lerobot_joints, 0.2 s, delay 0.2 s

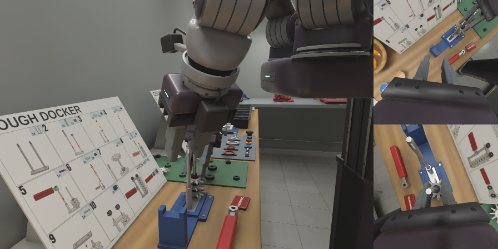R joints -40 39 53 86 147 31 2, 328 117 85, 17 50 -85, 95 -31 0, 29. L joints 54 17 48 99 51 41 23, 312 347 213, 30 -44 -84, -83 -56 -1, 32. Torso joints 879. Base. Camera 246 719 326, 16 -97 -19, -99 -16 -2
{"right_j1.pos": -39.9, "right_j2.pos": 39.4, "right_j3.pos": 52.7, "right_j4.pos": 86.4, "right_j5.pos": 146.9, "right_j6.pos": 30.8, "right_j7.pos": 1.5, "right_grip.pos": 30, "left_j1.pos": 54.4, "left_j2.pos": 16.7, "left_j3.pos": 47.6, "left_j4.pos": 99.1, "left_j5.pos": 50.6, "left_j6.pos": 40.9, "left_j7.pos": 23.5, "left_grip.pos": 34, "t1.pos": 879.2, "forward.pos": 0.0, "left.pos": 0.0, "turn_left.pos": 0.0}

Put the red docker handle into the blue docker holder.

{"right_j1.pos": -37.0, "right_j2.pos": 33.9, "right_j3.pos": 54.8, "right_j4.pos": 91.9, "right_j5.pos": 145.6, "right_j6.pos": 32.5, "right_j7.pos": -0.5, "right_grip.pos": 30, "left_j1.pos": 51.6, "left_j2.pos": 18.9, "left_j3.pos": 45.9, "left_j4.pos": 99.2, "left_j5.pos": 45.7, "left_j6.pos": 39.6, "left_j7.pos": 28.6, "left_grip.pos": 37, "t1.pos": 879.3, "forward.pos": 0.1, "left.pos": -0.1, "turn_left.pos": 0.0}
